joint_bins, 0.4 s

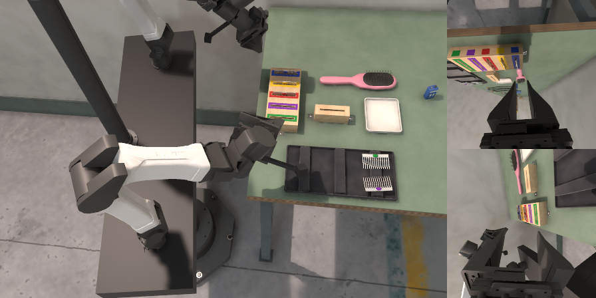R joints 19 -12 138 3 48 -109, 398 -93 177, 33 83 -46, -30 -37 -88, 64. L joints 14 -18 132 23 96 6, 374 233 140, 69 -7 -72, 11 99 0, 22. Camera 319 -657 1085, -6 50 -86, 100 -3 -9

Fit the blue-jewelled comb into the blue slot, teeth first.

done
